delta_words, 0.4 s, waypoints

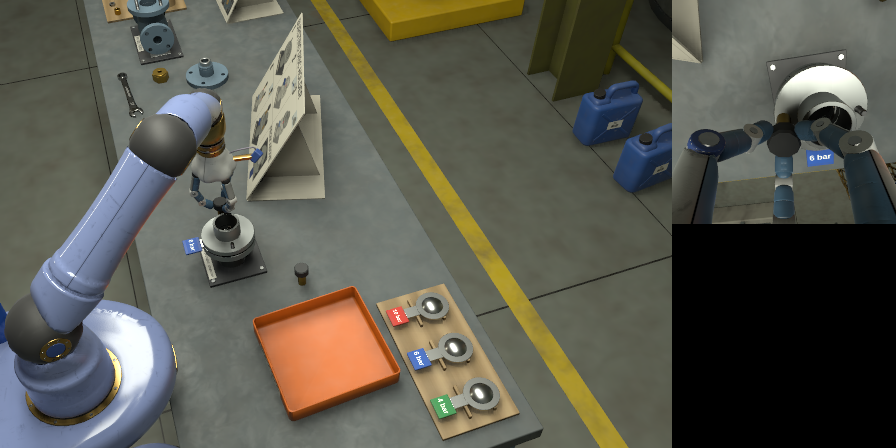R -253 1080 1081, 1 100 -1, -32 -1 -95, 25, tips 0 -20 146, 17 10 146, -19 11 146. Base. Camera 1222, 0 73 68, 100 0 0

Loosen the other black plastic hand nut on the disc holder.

R down 2 tipaway 0 open 4t500498500i501501500m499500500 B500500500
